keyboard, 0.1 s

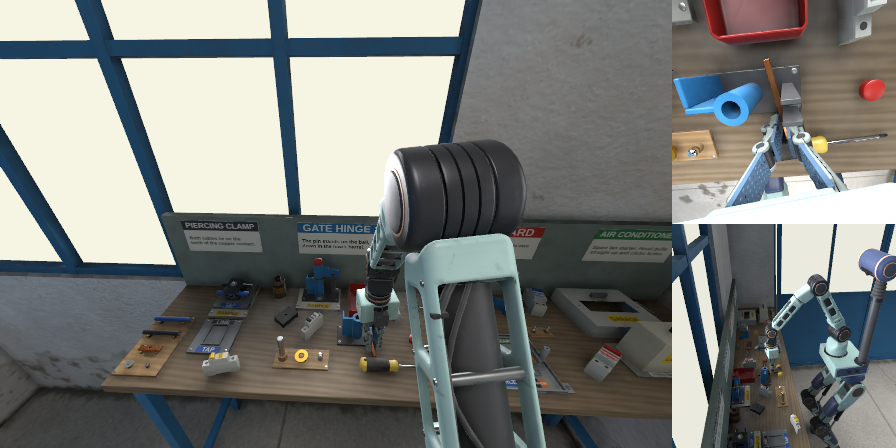R 103 613 443, 0 100 0, 99 0 13, 8. Base. Camera 1505, 0 47 89, 100 0 0

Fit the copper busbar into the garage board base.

> r3 w1 x8
